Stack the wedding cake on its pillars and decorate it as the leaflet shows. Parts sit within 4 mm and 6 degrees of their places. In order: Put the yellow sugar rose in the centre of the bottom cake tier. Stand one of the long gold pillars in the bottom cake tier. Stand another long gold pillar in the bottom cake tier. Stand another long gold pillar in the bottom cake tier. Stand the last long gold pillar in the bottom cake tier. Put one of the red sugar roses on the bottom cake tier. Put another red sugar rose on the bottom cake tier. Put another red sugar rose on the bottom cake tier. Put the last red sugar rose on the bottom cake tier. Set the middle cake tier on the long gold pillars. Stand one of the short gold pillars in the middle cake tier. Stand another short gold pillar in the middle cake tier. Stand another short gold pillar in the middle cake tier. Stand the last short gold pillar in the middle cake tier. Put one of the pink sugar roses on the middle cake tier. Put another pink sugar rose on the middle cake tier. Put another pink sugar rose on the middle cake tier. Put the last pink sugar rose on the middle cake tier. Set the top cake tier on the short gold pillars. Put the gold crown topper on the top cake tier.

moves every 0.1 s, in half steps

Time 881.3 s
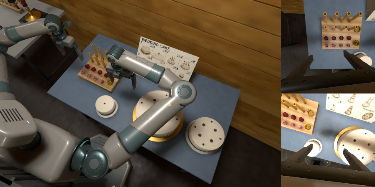C563 R465711370500600500593500464128e535653323 L380712425500600500593500464128e299656400

R499498497 L499498497
R499496497 L501494498
R499486497e499490502 L501486498e504490502
R501472498e499476502 L501472498e504476502
R501458498e499460502 L499458497e504460502
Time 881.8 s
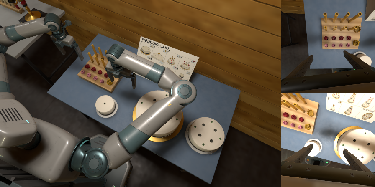C563 R465709370500600500593500464128e535652323 L380710425500600500593500464128e299654401

R501444498e499450502 L500444496e504450502
R499432497e499442502 L499432497e505442503
R499430497e499440502 L501430498e505440503
R499432497e499440502 L501432498e505438503
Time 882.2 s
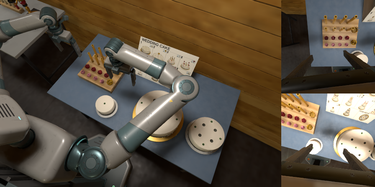C563 R465699370500600500593500464128e535642323 L380701425500600500593500464128e299645400

R501436498e499442502 L501434498e505440503
R501438498e499442502 L499436497e504440502
R501440498e499442502 L499438497e504442502
R499438497e499442502 L499438497e504442502
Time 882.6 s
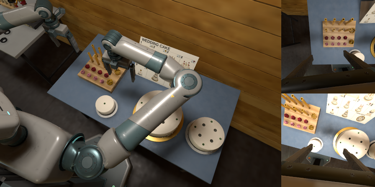C563 R465689370500600500593500464128e535632323 L380690425500600500593500464128e299635400

R499440497e499444502 L499440497e504442502
R499442497e499446502 L501442498e504444502
R499442497e499448502 L501442498e504446502
R501446498e499450502 L501446498e505448503
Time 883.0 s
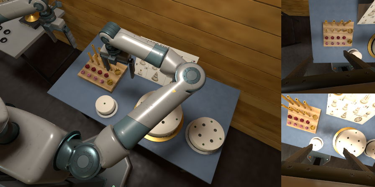C563 R465679370500600500593500464128e535623323 L380681425500600500593500464128e299625400

R501446498e499450502 L499446497e504448502
R502446496e499450502 L499446497e504448502
R500448496e499450502 L499448497e504450502
R499454497e501454503 L502454496e504454502
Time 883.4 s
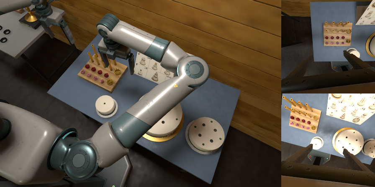C563 R465671370500600500593500464128e535614323 L380672425500600500593500464128e299617400

R499468497e501466503 L502468496e504466502
hold
L499492497
hold
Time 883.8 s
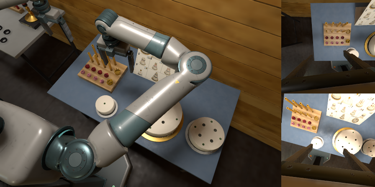C563 R465667370500600500593500464128e535610323 L380669425500600500593500464128e299612401

hold
hold
hold
hold
B500495494
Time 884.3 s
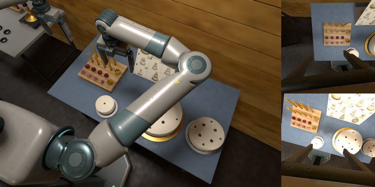C563 R465667370500600500593500464128e535610323 L380668425500600500593500464128e299612400

B499485481
B497471465
B495458450
B494448438
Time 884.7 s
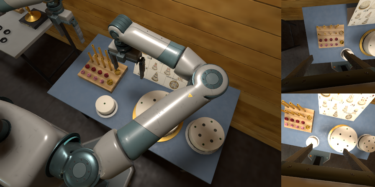C563 R483667358501600499590499456128e550610304 L403669421501600499590499456128e322612403

B493443431
B493442430
B493445433
B494452440
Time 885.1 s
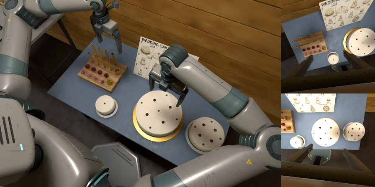C563 R523667324500600500579500439128e575610259 L457668401500600500579500439128e371612402

B495462451
B497474467
B499487484
hold
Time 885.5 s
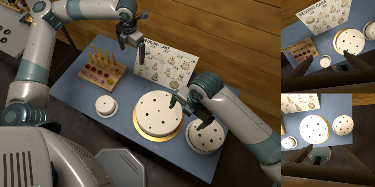C563 R539667303499600501572501431128e584610234 L482668387499600501572501431128e396612397

hold
hold
hold
hold
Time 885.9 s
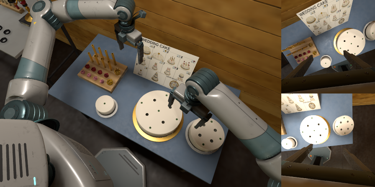C563 R537667305500600500572500431128e584610234 L480669390500600500572500431128e396612397

hold
hold
hold
hold
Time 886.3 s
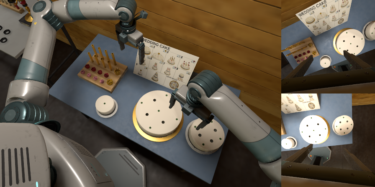C563 R538667304500600500572500431128e584610234 L481668388500600500572500431128e397612397

hold
hold
hold
R512496520510492494500 L480518503500490500500
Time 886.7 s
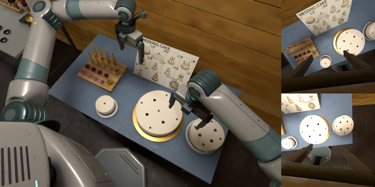C563 R538667305500600500572500431128e584610234 L480668389500600500572500431128e396612397

R526492542520482488500 L459540511500478500500
R535490563527474482500 L433564518500466500500
R540486572531472478500 L417578523500458500460
R541486574532470476500 L410586524500452500460
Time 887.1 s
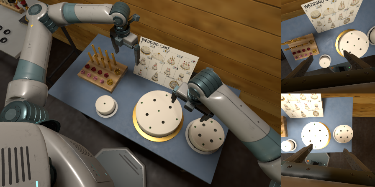C563 R543666313507599512580502440128e584610234 L472677391500600500582500443116e387617397

R543484575534470477500 L407590525500450500460
R545484574534470477500 L407590525500450500481
R545482574534470477500 L407590525500450500500
R543480574534470477500e505514485 L410592522500450500500e417534483
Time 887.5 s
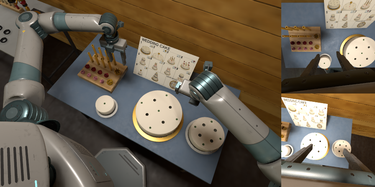C563 R550664326516593532589501455128e585612233 L457692396500600500595500468069e372625396

R541478574534470477500 L413598521500450500500
R539474574534470477500 L420602520502450501500
R538472571534470477500 L426606518502450501500
R534472562529470474500 L436612517502452501500
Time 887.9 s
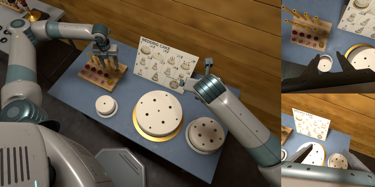C563 R557660338520583552595496470128e586615231 L444709400500600500600500496069e360630392

R530476551524470470500 L443618516500452500500
R526476542520470465500 L452622511500452500500
R521476538518470464500 L460624509500450500500e492536494
R520474535516470463500 L468626506500450500500e505538498
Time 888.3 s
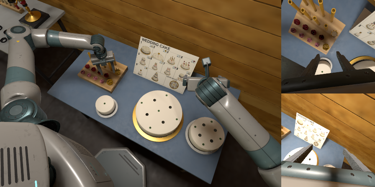C563 R561656347524572565597481486128e587617229 L435729402500600499597500524069e355637390

R519474534516468463500 L479624503503452499500e515540501
R520474532516468463500 L486612502503458499500
R517472533516470463500 L494590499503464499500
R516470530516470463500 L498558499
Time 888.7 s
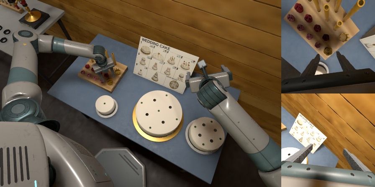C563 R565652353525561575592462500128e587619227 L432748403500600500588500547069e357643390

R514466530516470463500 L499528497500488500500
R512466529516470463500
R512464529516470463500
R511464528516470463500e502502487
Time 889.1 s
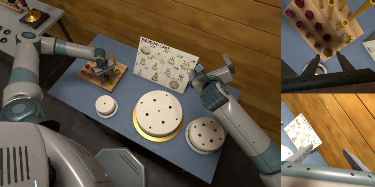C563 R567647358523549584581443511128e588620225 L432752403500600500586500552069e358645390

R509464527516470463500
R505466525515470463500 L501496498
R503470521512470463500
R499474515508470462500
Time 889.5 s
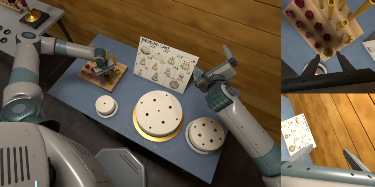C563 R568642363517538591565426519128e588619223 L432752403500600500586500552069e358645390

R497478510506470461500
R491484504505472460500
R488488501505472460500
R484492496505472460500
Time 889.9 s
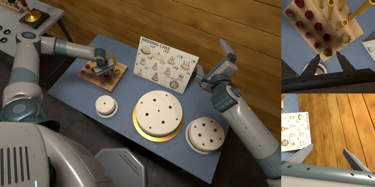C563 R567639365510533594543413526128e588617221 L432752403500600500586500552069e358645390

R483496494505472460500
R484500492505472460500
R486502488505472460500
R488504487505472460500
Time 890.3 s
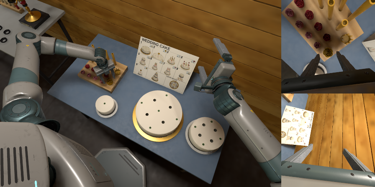C563 R564639364502529596518406528128e588615218 L432752403500600500586500552069e358645390

R488504487506472462500
R492502489503480472500
R495502493
R497498496501496494500
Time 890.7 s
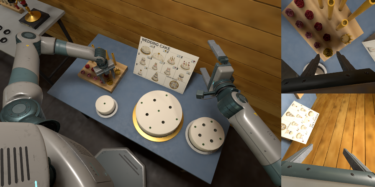C563 R563640363495527596497404527128e588612216 L432752403500600500586500552069e358645390

R499500497
hold
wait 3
R498496495 L500496496
hold
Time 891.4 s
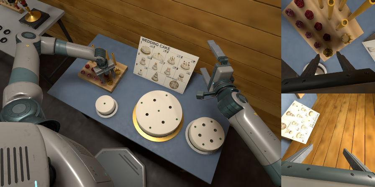C563 R563640363494527596496404527128e588612216 L432752403500600500586500552069e358645390

hold
L499496497
R500498496
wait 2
R496500494502490487500
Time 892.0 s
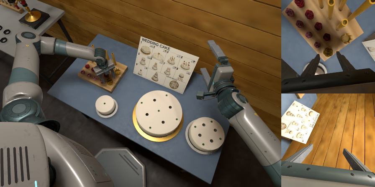C563 R563640363494527596496404527128e588611215 L432751403500600500586500552069e358645390

R494504490504482475500
R493506487505474464500
R492508485505472460500
R491512482503472459500
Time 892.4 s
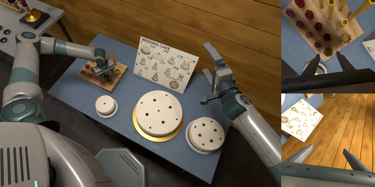C563 R562641361486527595474406523128e587608214 L432751403500600500586500552069e358645390

R490516479503472459500
R491522473500470460500
R492530467498468461500
R492534462497468462500
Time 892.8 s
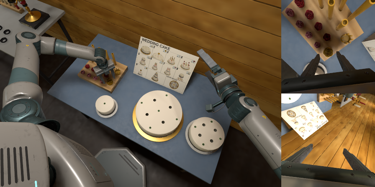C563 R561645357477531592450415516128e586601213 L432751403500600500586500552069e358645390

R493538461495468462500
R493540461495468462500
R496540460495468462500
R498540461495468462500
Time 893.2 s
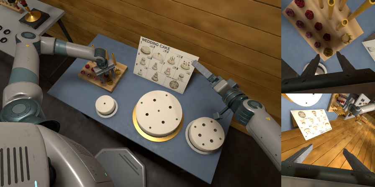C563 R560651352469538587433426508128e584594213 L432751403500600500586500552069e358645390

R500540460497470462500
R501540458497470462500
R501540458495468462500
R504538457495468462500 L499498497
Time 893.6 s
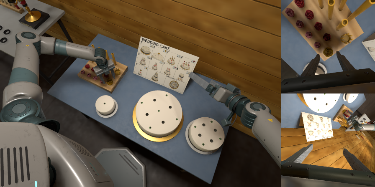C563 R560659345463548580417445495128e582590214 L432751403500600500586500552069e358645390

R506538458495468462500e494484508
R508536457495468462500e498496499
R511536456495468462500e502504496
R512536454495468462500e504510493
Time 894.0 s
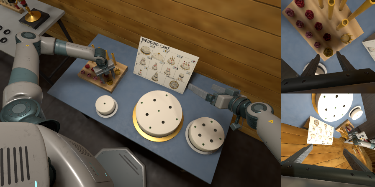C563 R561665338461558571409464480128e581588214 L432752403500600500586500552069e358645390

R515536452495468462500e505514489
R519542440493468465500e508520484
R527548429488466467500e511528479
R533554418484464470500e514536476
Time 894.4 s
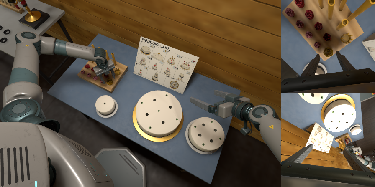C563 R565672329461569561409481464128e582590210 L432752403500600500586500552069e358645390

R540556413481464470500e514542476
R544554413481464470500e514544476
R545552411480464472500e513544475
R548548410480464472500e513546475
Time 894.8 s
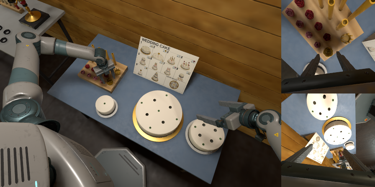C563 R572681315463581545416490447128e585597205 L432752403500600500586500552069e358645390

R550546411481464470500e512546477
R551546412481464470500e510542480
R551544412481464470500
R551544412481464470500
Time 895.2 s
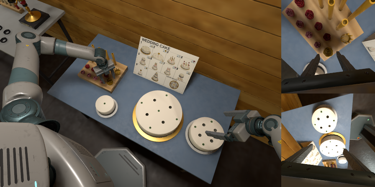C563 R580689301469590530427497432128e586604200 L432751403500600500586500552069e358645390

R551544414481464470500e503520486
R550550415480464469500e504522493
R546556422481464470500
R536564442482466473500e505522512
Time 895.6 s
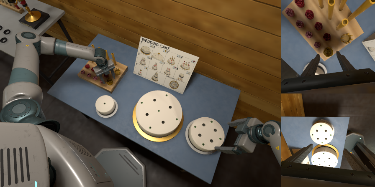C563 R588697287480597515442501418128e587607197 L432751403500600500586500552069e358645390

R524564461485472477500e507530517
R513548479488480483500e506526519
hold
hold
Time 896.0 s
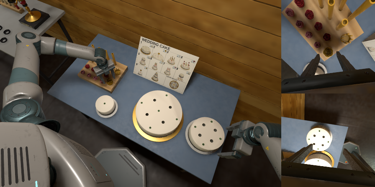C563 R591705284488599507452500412128e587610199 L432752403500600500586500552069e358645390

hold
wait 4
R498500499
hold
hold
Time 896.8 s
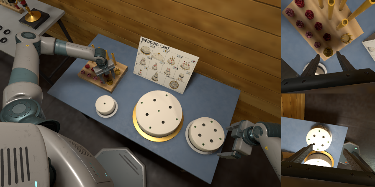C563 R591705284488599507452500412128e587611199 L432751403500600500586500552069e358645390

R498498499 L499514502
L498532504
L498548504
L499554502
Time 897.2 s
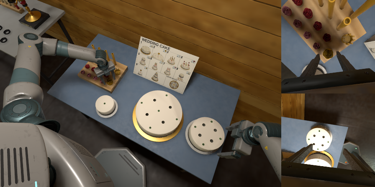C563 R591705284488599507452500412128e587611199 L432757403500600500586500552069e359647390

L500548500
L499538497
L499524497
L499514497
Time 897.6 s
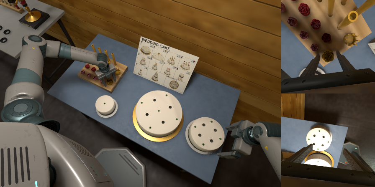C563 R591705284488599507452500412128e587611199 L432763403500600500586500552069e361650390

hold
hold
hold
L498498499501500498474
hold
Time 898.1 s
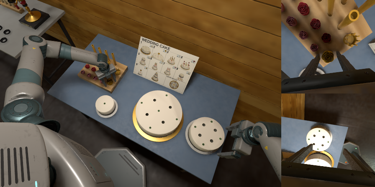C563 R591705284488599507452500412128e587611199 L432764403500600500586500552065e361651390

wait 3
L501498498500500500495
hold
hold
L498472499e498482504
L499442497
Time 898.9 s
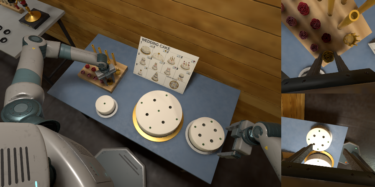C563 R591705284488599507452500412128e587611199 L432763403500600500586500552046e361650390

L503404495
R499498497 L512382486499502502500
L538384470499508502500
L566404450499516502500
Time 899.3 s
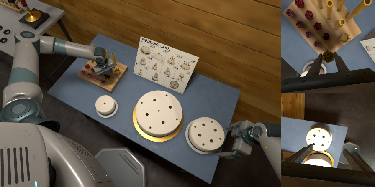C563 R591705284488599507452500412128e587611199 L434747402501600500586499551046e357643390

L591434432499522502500e572490525
L607456422500526500500e596500528
L612470416500528500500e607506527
L613476414500530500500e618510524
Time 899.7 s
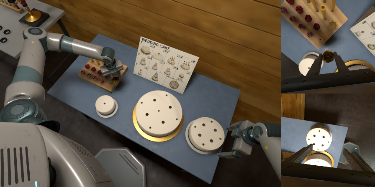C563 R591705284488599507452500412128e587611200 L450738390500600500592500539046e370642394

L613478414500530500500e624508520
L616476413501530498500
L616478413501530498500
L616478413499530497500
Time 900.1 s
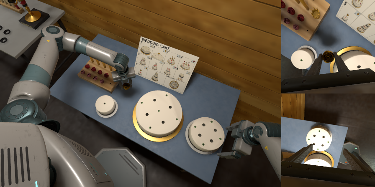C563 R591705284488599507452500412128e587610199 L469734376500600501597500522046e390644397

L615478415498530499500
L615476415498530499500e640502488
L613476414500530500500e641498482
L613476414501530498500e641498473
